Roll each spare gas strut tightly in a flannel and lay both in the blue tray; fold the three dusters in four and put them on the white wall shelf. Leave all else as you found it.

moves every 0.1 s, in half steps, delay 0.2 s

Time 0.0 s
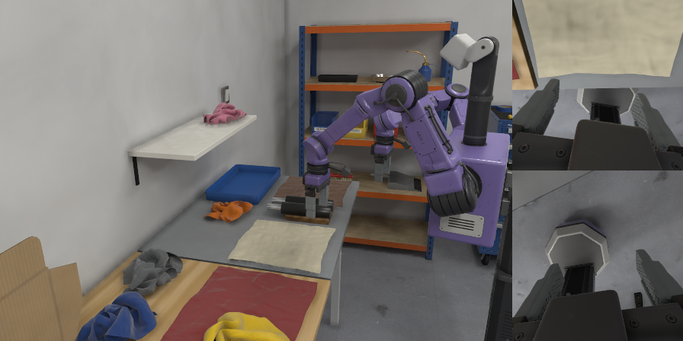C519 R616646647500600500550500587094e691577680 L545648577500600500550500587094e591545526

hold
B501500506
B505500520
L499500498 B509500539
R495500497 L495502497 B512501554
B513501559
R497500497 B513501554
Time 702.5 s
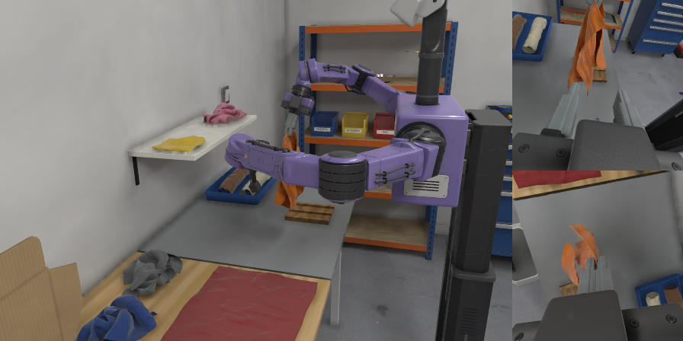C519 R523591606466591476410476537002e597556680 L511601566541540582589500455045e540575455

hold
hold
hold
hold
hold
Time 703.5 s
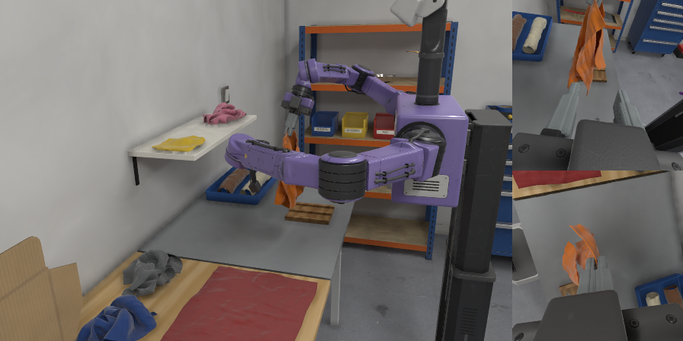C519 R523591606466591476410476537002e597556680 L511601566541540582589500455045e540575455

hold
hold
hold
L504488507492490507500
L508478514485480513503
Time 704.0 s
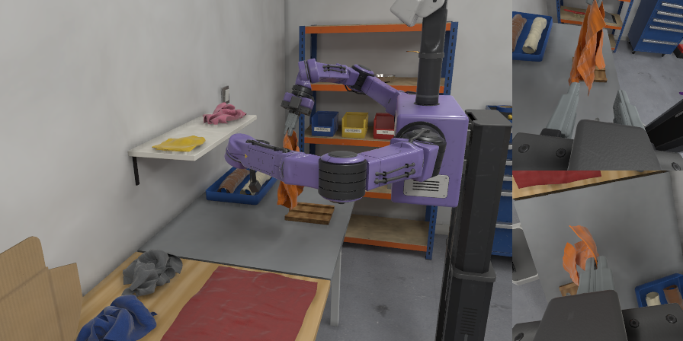C519 R523591606466591476410476537002e597556680 L511601566541540582589500455045e540575455

L514468519481474518500
L517466520479472519500
L515466521479470519500
L514466519479470519500
L513468521479470519500
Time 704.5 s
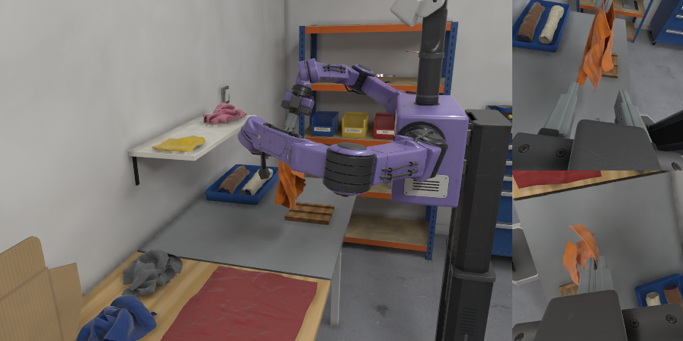C519 R523591606466591476410476537002e597556680 L513597569525553581595504468048e543570453

L515470521481472520500
L516476524481478520500
L519480528481484518500
L518486532481488518500
L519490534481488518500e489448541
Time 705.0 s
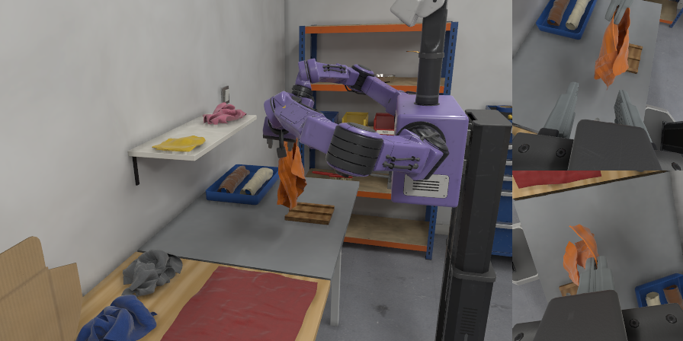C519 R523591606466591476410476537002e597556680 L516590573501566575598515486048e545560453

L519492536481490518500
L522490537481490518500
L521490535481490518500
L521492533482490516500
L513494523487494512500
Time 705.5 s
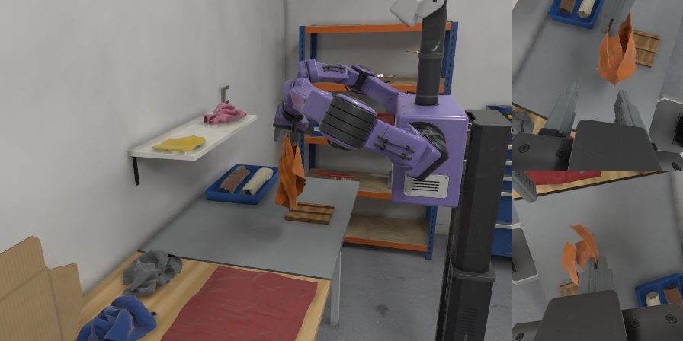C519 R523591606466591476410476537002e597556680 L520588581486575564596526491048e543549462

hold
hold
hold
hold
hold
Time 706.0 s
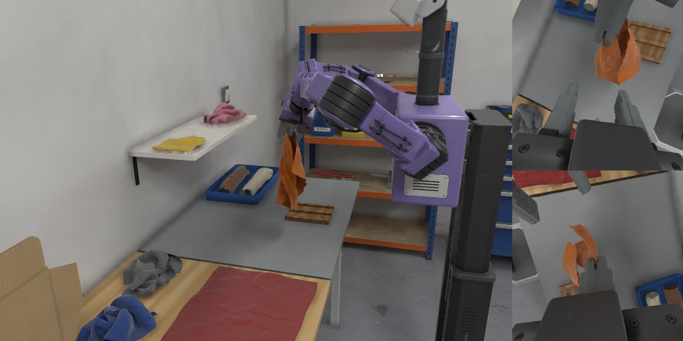C519 R523591606466591476410476537002e597556680 L522587584478579558594532492048e544540469

hold
L501500502
hold
hold
hold
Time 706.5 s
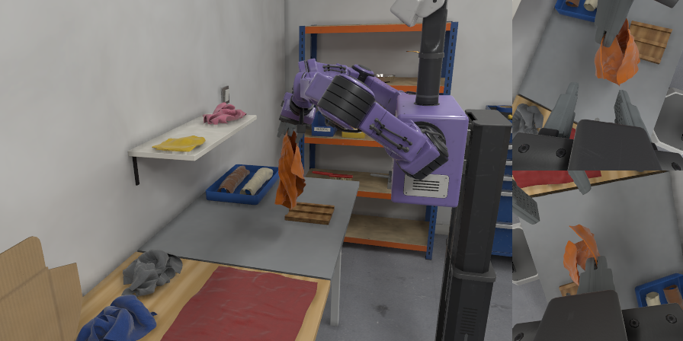C519 R523591606466591476410476537002e597556680 L522587585478578558594532492048e544540469

hold
hold
hold
hold
hold
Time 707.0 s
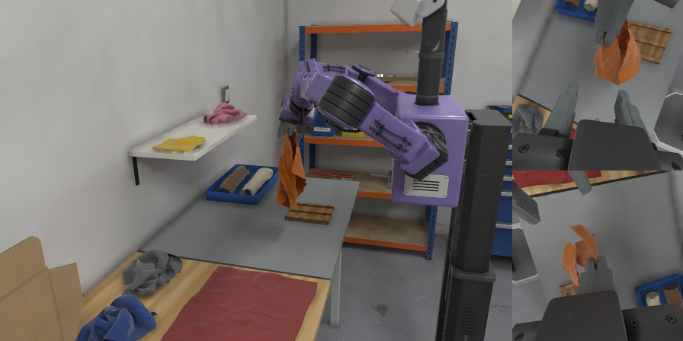C519 R523591606466591476410476537002e597556680 L522587585478578558594532492048e544540469

hold
L504506513499498502497
L507514529498496507500
L508520541497494509500
L507522544499494511492e492476550
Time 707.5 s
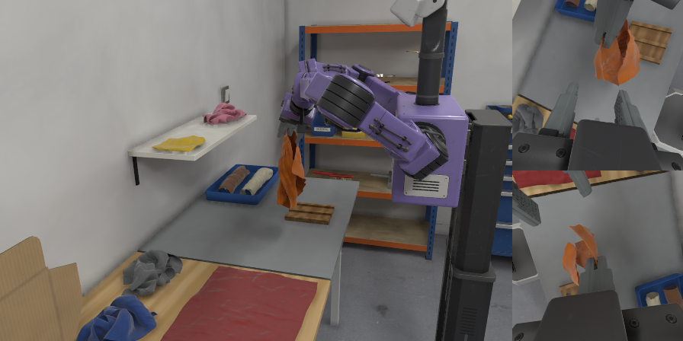C519 R523591606466591476410476537002e597556680 L522588585478578558594533492045e544540470

L503524537498496509500
L496526528
L492528521
L491526517
L493520512
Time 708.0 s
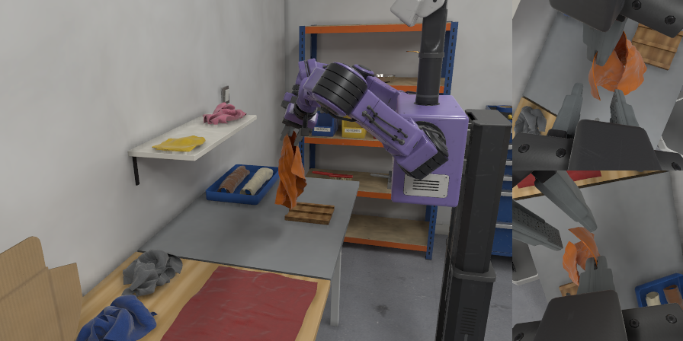C519 R523591606466591476410476537002e597556680 L523593593471578556592538495037e542536479

hold
hold
L500498500500500500493
hold
L500498500500500500493
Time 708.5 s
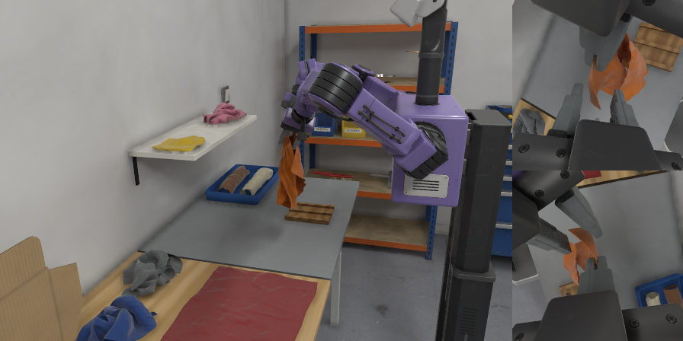C519 R523591606466591476410476537002e597556680 L522596595471578556592538495033e541536483

L500500500
L500500500500500500493
hold
L500500500500500500494
hold
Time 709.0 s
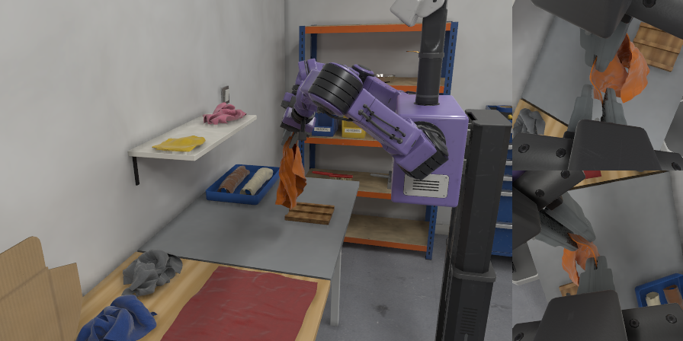C519 R523591606466591476410476537002e597556680 L522596595471578556592538495016e541536483

L500500500500500500497
hold
L502500499500500500505
hold
L500500500502500499497
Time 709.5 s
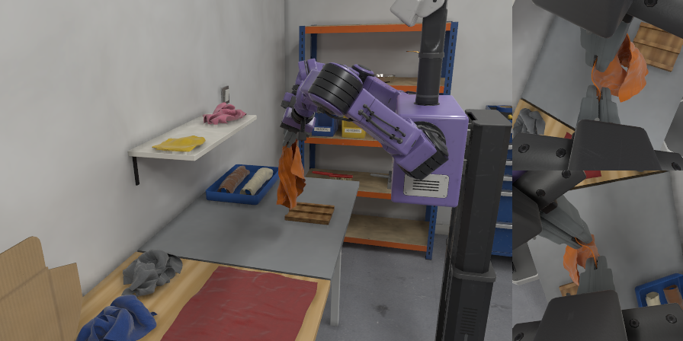C519 R523591606466591476410476537002e597556680 L521596595471578556592538495007e541536483

L500500500
hold
hold
hold
L500498500498500501497
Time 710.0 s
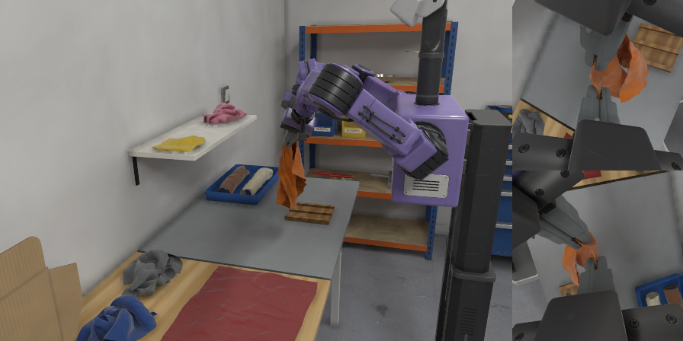C519 R523591606466591476410476537002e597556680 L522596595471577556592538495005e541536482

hold
L500498500500500500500
hold
hold
hold
R500500500500500500509
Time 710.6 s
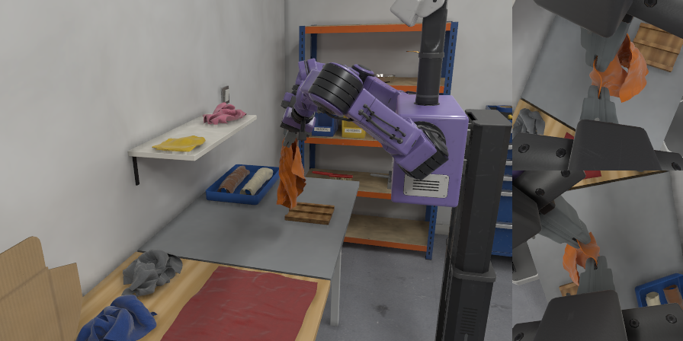C519 R523591606466591476410476537002e597556680 L521596595471578556592538495002e541536482

hold
hold
hold
hold
hold
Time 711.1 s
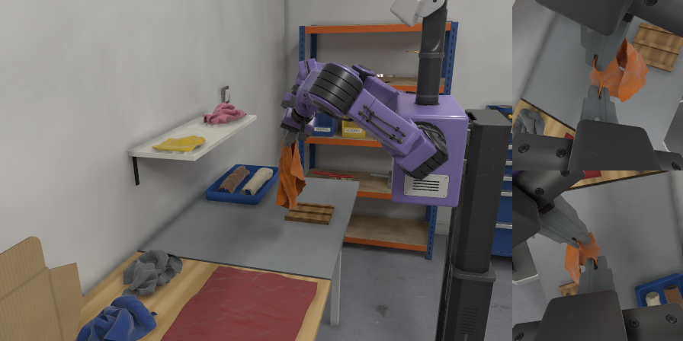C519 R523591606466591476410476537002e597556680 L521596595471578556592538495002e541536482

hold
R502500501 L499498498496500499500
R504500505502500501500 L498494494494500500500
R504500507504500501500 L498492492492502500500
R505500509505502503500 L497492490490502501500
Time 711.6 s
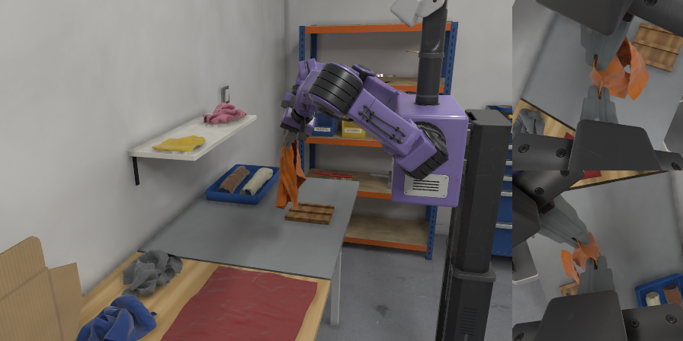C519 R523591606466591476410476537002e597556680 L521596595471578556592538495002e541536483

R505500509505502503500 L497492490489502499500
R505500509507502502500 L497492490489502499500
R505498511 L498492492489502499500
R505498511507500502500 L497492490489502499500
R505498511507500502500 L495492491489502499500
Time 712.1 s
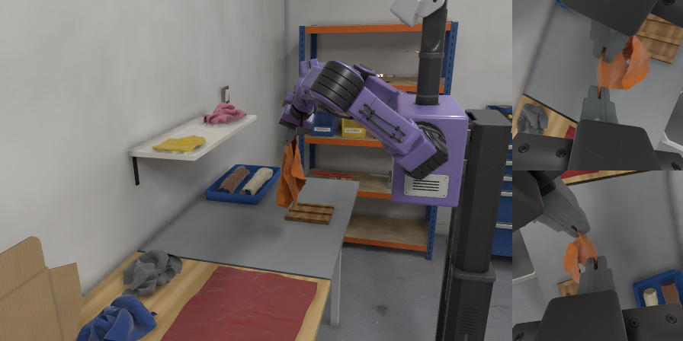C519 R524592607464591479411473537002e599555681 L521594594472582551592537491002e541535483

R505500511507502502509 L495492491490500501500
L497494490492500500500
R502500506
hold
hold
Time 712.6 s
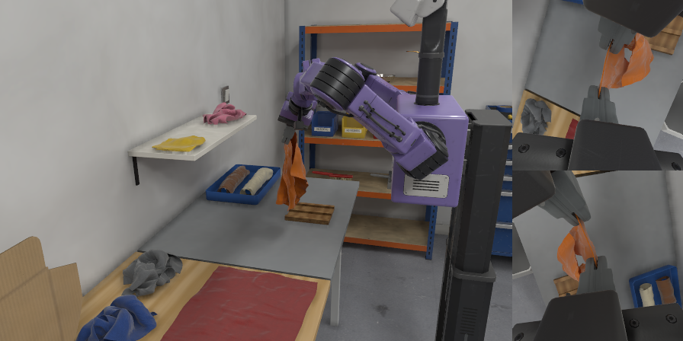C519 R525592609463591483411471536003e600554681 L520592592473585545592536488002e542533485

L499500498500500500500
hold
L499500498
hold
hold
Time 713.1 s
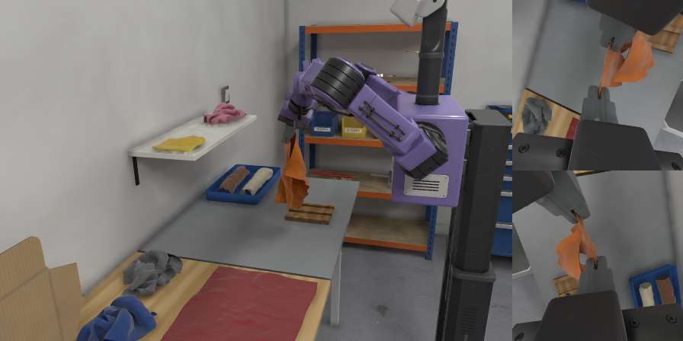C519 R525592609463591483411471536003e600554681 L520592592473585545592536487002e542533485

hold
hold
hold
hold
hold
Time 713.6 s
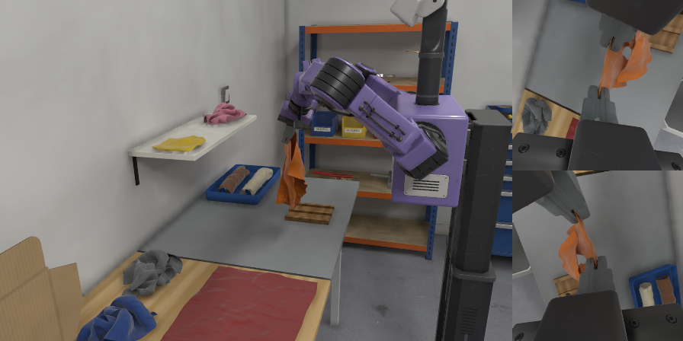C519 R525592609463591483411471536003e600554681 L520592592473585545592536487002e542533485

hold
hold
hold
hold
L499500496
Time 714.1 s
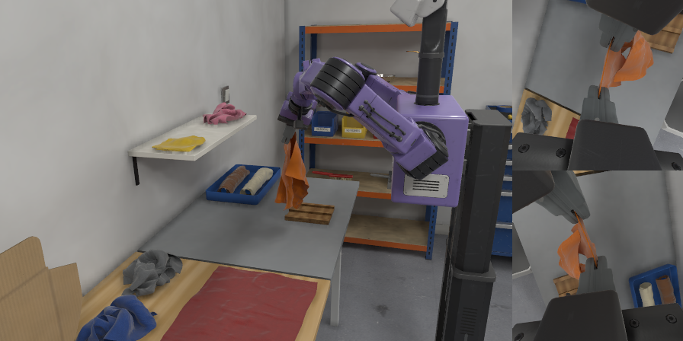C519 R525592609463591483411471536003e600554681 L520592592473585545592536487002e542533485

R502498506 L498500492498500501500
R504498507502500499500 L496500487496500499500
R505500511 L495498483
R505500511504500499500 L497498482496500499500
R504500513 L497498482494500500500e497508490
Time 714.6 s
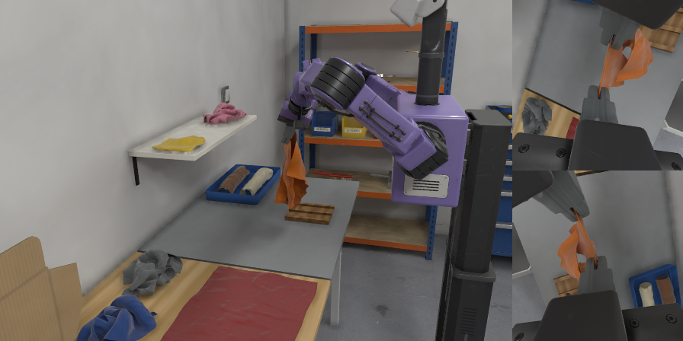C519 R525591610463591483411471536003e600554681 L520592592473585544592536487002e542533484

R504498513 L497500482493500498500e498508492
R504500513 L495500483
R506500513504502499500 L495498483495500497500
R506500513 L494498481494502500500
R506498513 L494498481494502500500
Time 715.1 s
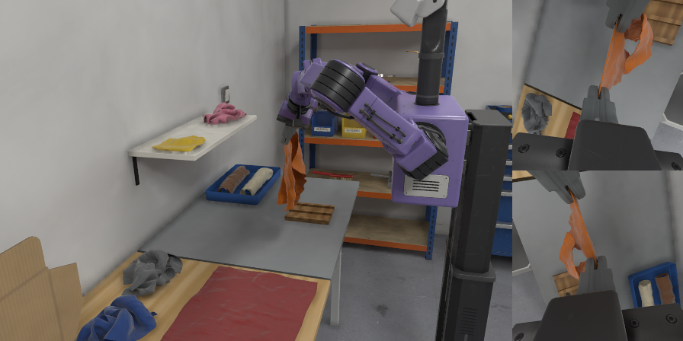C519 R526592611464592484411471535003e601555682 L519592589474587542593534485002e542535483

R506500513504500499500 L494500481
R506500513 L495500483495500497500
hold
hold
L498498494498500501500
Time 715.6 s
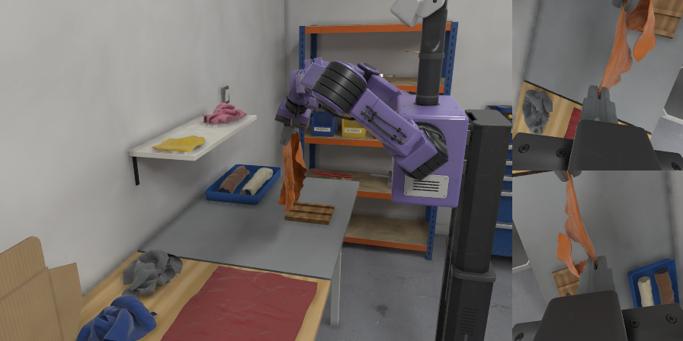C519 R527591613464592486411470535002e603554682 L519592585476589539593533483002e542535481

hold
hold
hold
L499500498
hold
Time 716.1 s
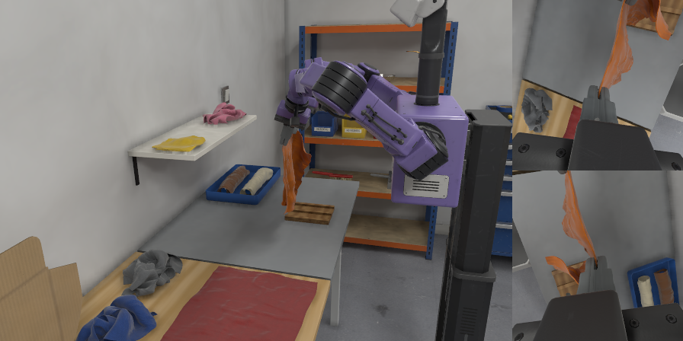C519 R527591614464592486411471535002e603554682 L518592585476589538593532483002e542535481

hold
hold
hold
hold
hold
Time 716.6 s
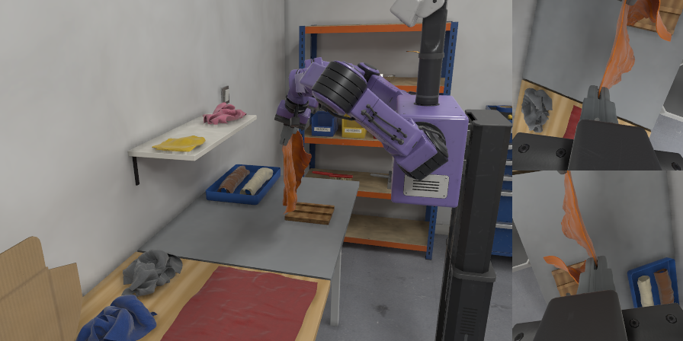C519 R527591614464592486411471535002e603554682 L518592585476589538593532483002e542535481

hold
hold
hold
hold
R499510498488500502500 L499492498496500501500
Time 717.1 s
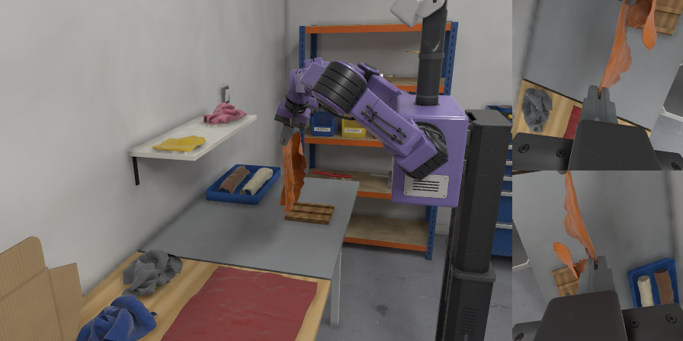C519 R527591614464592486411470535002e603554682 L518592585476589538593532483002e542535481

R498518492476498505500 L500482500492500502500
R497526489468498505500 L501474504489500503500
R496526487464498507500 L502472508489500503500
R495528485462498507500 L504472507489500503500
R495526483462498507500e528556523 L502472506489500503500
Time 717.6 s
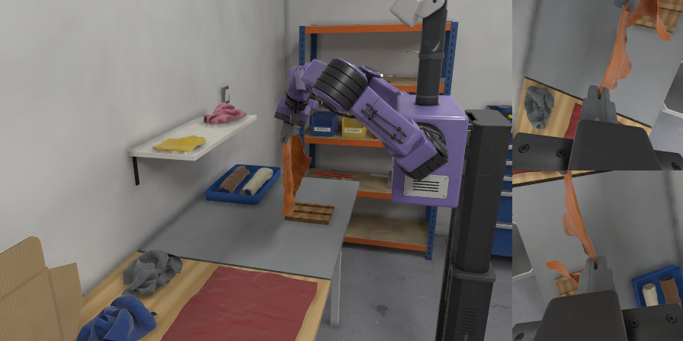C519 R527594613463590477411472537002e605558685 L518590585475590535593533482002e543533483

R495526483462498507500e529554520 L501472504489500503500
R495526485464498507500 L501470504489500503500
R496526487464498507500 L502470506489500503500
R497526489464498507500 L502470506489500503500
R500526494472498504500 L500474500490500503500
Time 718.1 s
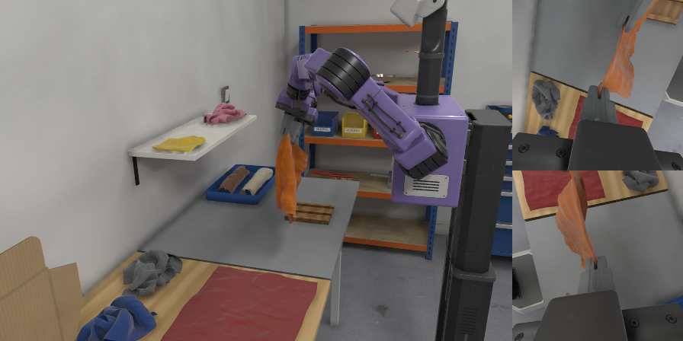C519 R526599609459578453412479542002e611569689 L519584586473592528592533479002e545529488

R501524502480498504500 L498476492493500504500
R502524508488498502500 L497480489495500504500
R502524508490498501500 L496480487494498502500
R505522509491498498500 L496482487494498502500
R503522511491498498500 L494480487e503498497
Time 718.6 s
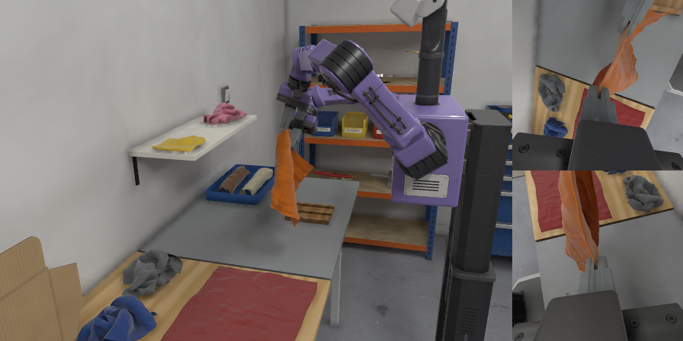C519 R525604608457566438412484545002e617575691 L519579586471593521591534476002e548525492

R503522511492498500500 L497482489496500501500e501500496
R503522511492498500500 L497482489496500501500
L497486490
L498490492499500502500
R501506504 L499494496
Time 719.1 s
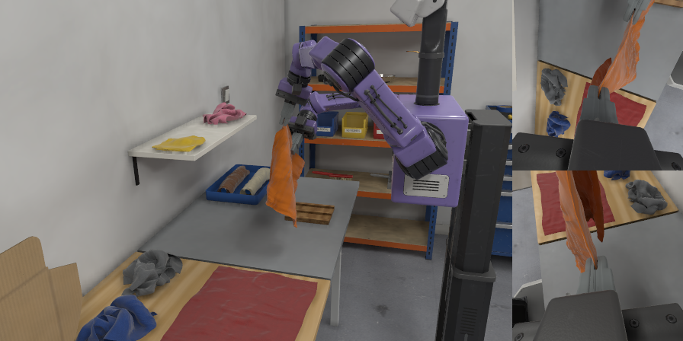C519 R526608610457561433411487544002e620578692 L518576584470594517591533475002e549525492

hold
hold
hold
hold
hold
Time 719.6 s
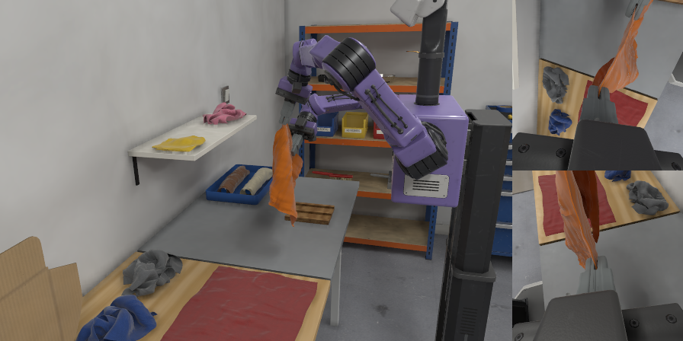C519 R526608610457560432411487544002e621578692 L518576583469594516591534475002e549524492

hold
hold
hold
hold
hold
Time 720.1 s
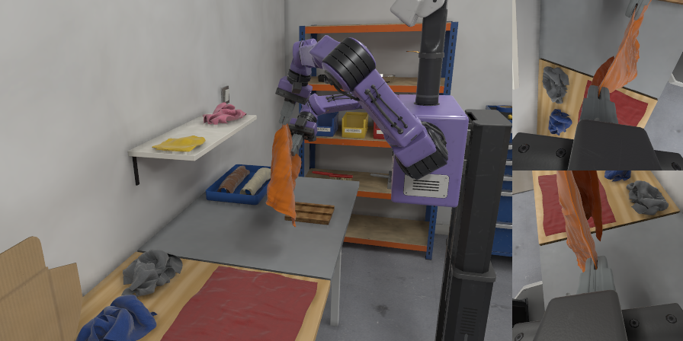C519 R526608610457560432411487544002e621578692 L518576583469594516591534475002e549524492

hold
hold
hold
hold
hold
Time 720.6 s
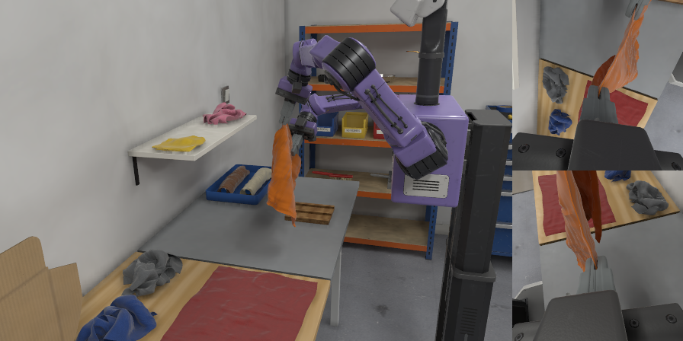C519 R526608610457560432411487544002e621578692 L518576583469594516591534475002e549524492

hold
hold
hold
hold
hold
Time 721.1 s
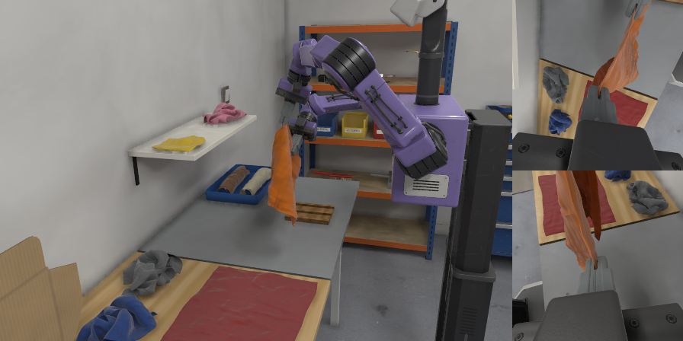C519 R526608610457560432411487544002e621578692 L518576583469594516591534475002e549524492

hold
hold
hold
hold
hold
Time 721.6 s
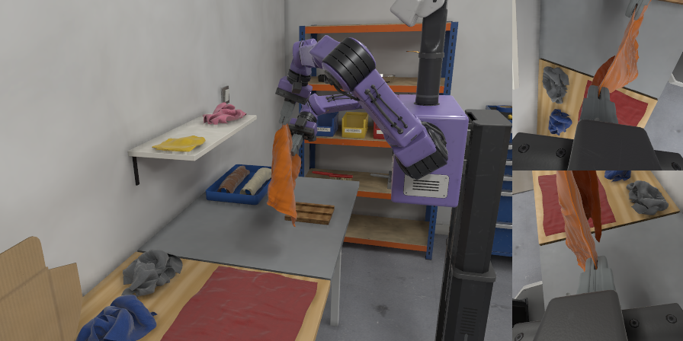C519 R526608610457560432411487544002e621578692 L518576583469594516591534475002e549524492

R503508503 L498492494
R504512507 L498488492
R505516509 L497484489
R505516511 L497484489
R505516511 L497482489
R505518511 L497482489
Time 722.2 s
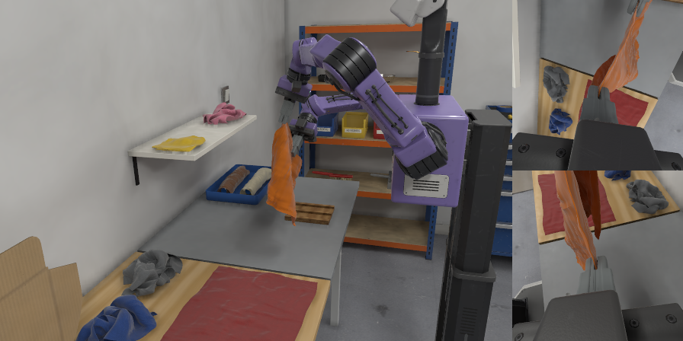C519 R526610611457560432411487544002e621578692 L518574582469594516591534475002e549524491

R503518511 L497482489
R503516511 L496484487
R504516513 L496484487
R503516511 L497484489
R503512510 L497486490
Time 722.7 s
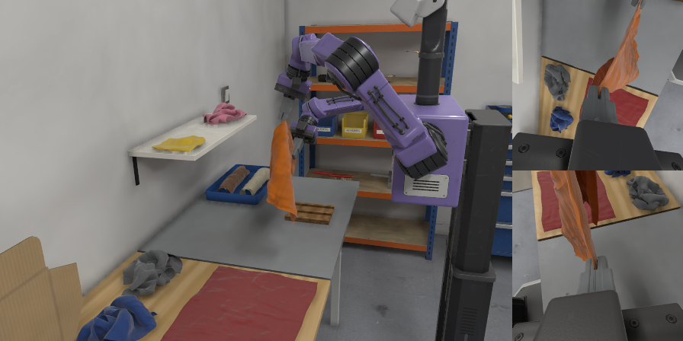C519 R527613613457560432411487544002e623579692 L517572580469594516591534475002e550524489

hold
hold
hold
hold
R502504501
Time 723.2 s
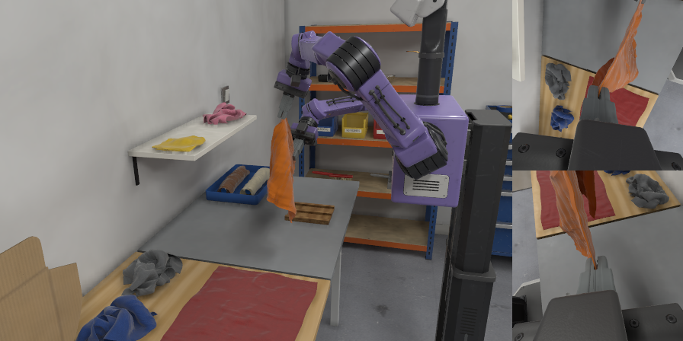C519 R527614614457560432411487544002e624580692 L517570579469594516591534475002e551524488

hold
hold
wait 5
R501506504 L499494496
R502508506 L498492494
R502510508 L496490493
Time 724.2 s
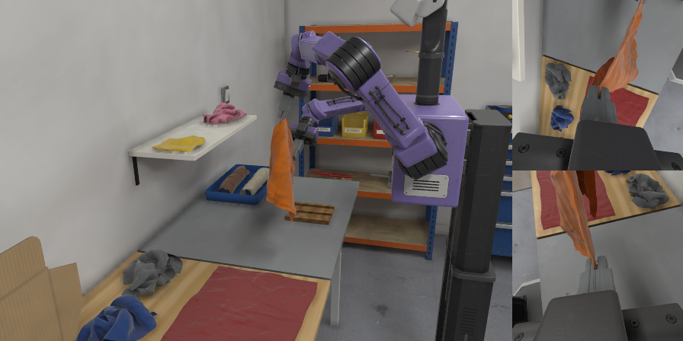C519 R527614614457560432411487544002e624580693 L517570579469594516591534475002e551524488

R502512508 L496488493
hold
hold
hold
hold
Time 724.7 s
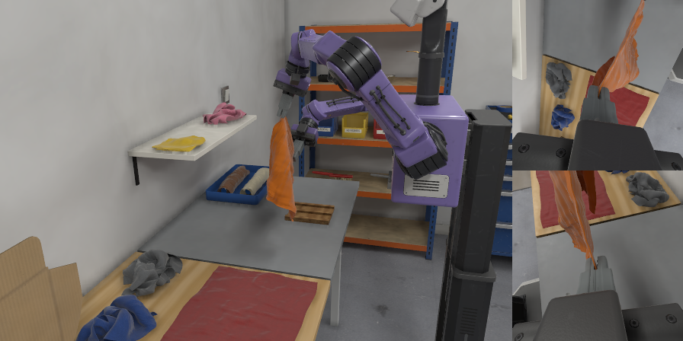C519 R528615615457560432411487544002e625580693 L516569578469594516591534475002e551524487

R502504501499500498490
hold
hold
hold
hold
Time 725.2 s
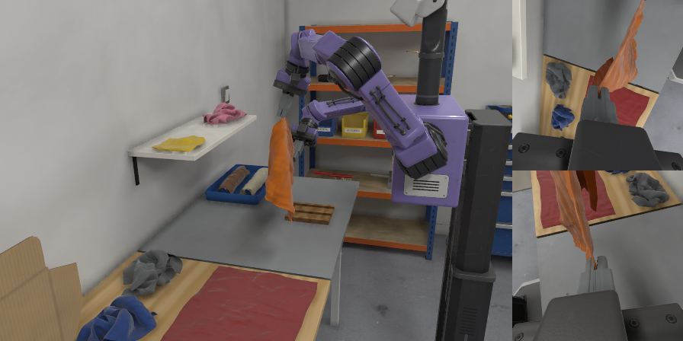C519 R528615615457559432411488544002e625580693 L516569578469594516591534475002e551524487

hold
hold
hold
hold
hold
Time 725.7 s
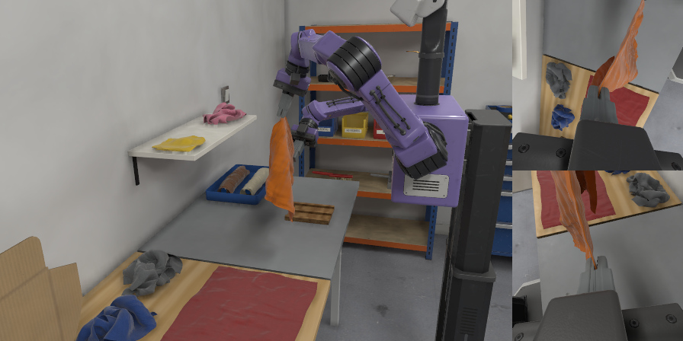C519 R528615615457559432411488544002e625580693 L516569578469594516591534475002e551524487

hold
R504500507511500497500 L500510487501500498500
R509496510521500494500 L501526477
R512494511529502493500 L501538468503500497500
R514492510531502493500 L500544465503500497500e487526458
